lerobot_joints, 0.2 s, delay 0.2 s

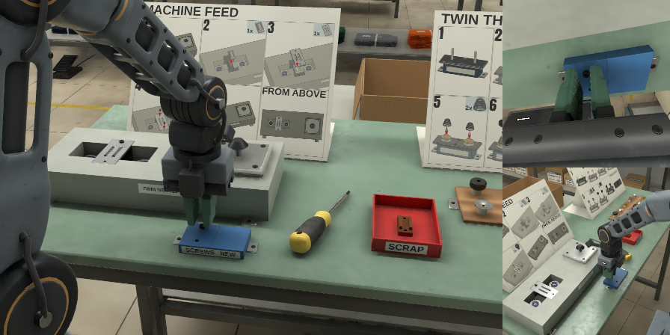R joints 21 9 126 0 45 -19, 381 -126 44, -1 0 -100, -4 -100 0, 13. Torso joints 458. Base. Camera -324 -314 516, 87 13 -48, 15 -99 -1
{"j1.pos": 21.4, "j2.pos": 8.9, "j3.pos": 126.5, "j4.pos": -0.3, "j5.pos": 45.1, "j6.pos": -19.0, "grip.pos": 14, "t1.pos": 458.3, "forward.pos": 0.0, "left.pos": 0.0, "turn_left.pos": 0.0}

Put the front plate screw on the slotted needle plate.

{"j1.pos": 21.4, "j2.pos": 10.5, "j3.pos": 127.3, "j4.pos": -0.3, "j5.pos": 42.7, "j6.pos": -18.9, "grip.pos": 14, "t1.pos": 458.3, "forward.pos": 0.2, "left.pos": 0.0, "turn_left.pos": 0.0}
